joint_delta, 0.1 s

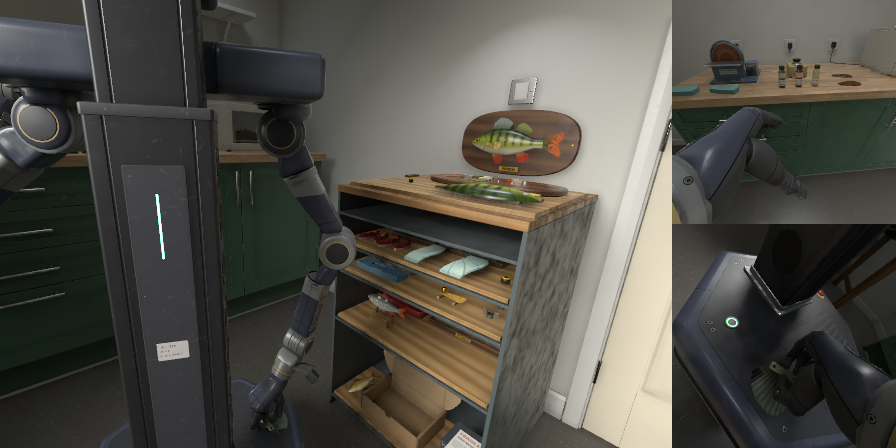R joints -78 -23 8 38 -64 30 25, 35 -160 252, 0 0 -100, -42 91 0, 2, tips 18 33 106, 18 58 108, 7 43 70, -10 40 62, -21 39 56. L joints 81 54 -34 135 61 -98 62, 400 319 961, 51 -39 -76, -77 -61 -21, 96, tips 15 12 123, 21 -106 124, 4 -106 125, -13 -107 122, -28 -104 102. Torso joints 391. Base. Camera -683 -112 1010, 92 -28 -26, -28 -96 4

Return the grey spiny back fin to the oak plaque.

R497495498510499497507498t500506497i501493496m500500497r500500497l501501498 B500500500
